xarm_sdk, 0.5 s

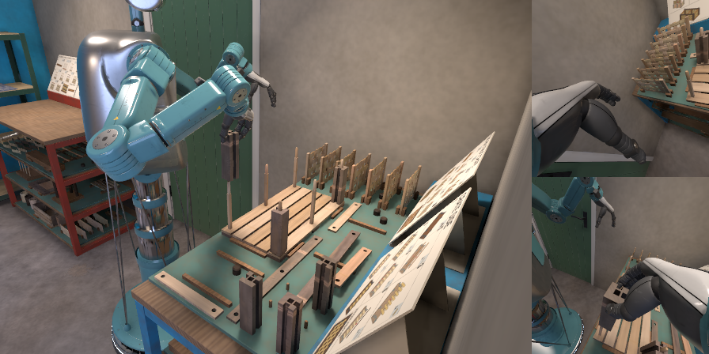R 217 -350 347, -23 40 -89, 88 48 -1, 31, tips 16 23 125, 21 70 125, 4 70 125. L 471 53 325, 0 0 -100, -100 1 0, 96, tips 15 12 123, 21 -106 124, 4 -106 125. Base. Camera -56 -1232 655, 36 83 -43, 92 -39 2
right.set_servo_cartesian([217.2, -350.0, 346.6, -179.4, -27.7, 118.5])
right.set_gripper_position(277)
right.move_thumb(16.4, 23.5, 124.5)
right.move_index(21.0, 70.0, 125.4)
right.move_middle(4.5, 69.5, 125.3)
left.set_servo_cartesian([471.4, 52.9, 324.8, -180.0, -0.1, -90.8])
left.set_gripper_position(850)
left.move_thumb(15.2, 12.0, 123.1)
left.move_index(21.2, -105.7, 124.2)
left.move_middle(4.1, -106.2, 125.3)
base.move(0.0, 0.0, 0.0)

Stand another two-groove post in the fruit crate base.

right.set_servo_cartesian([215.1, -333.7, 338.0, -179.6, -28.2, 119.7])
right.set_gripper_position(145)
right.move_thumb(16.4, 34.8, 122.2)
right.move_index(20.6, 63.5, 124.2)
right.move_middle(4.2, 64.6, 124.0)
left.set_servo_cartesian([471.1, 53.0, 324.9, -180.0, -0.1, -90.8])
left.move_index(21.2, -105.6, 124.2)
base.move(-0.1, 0.0, 0.0)
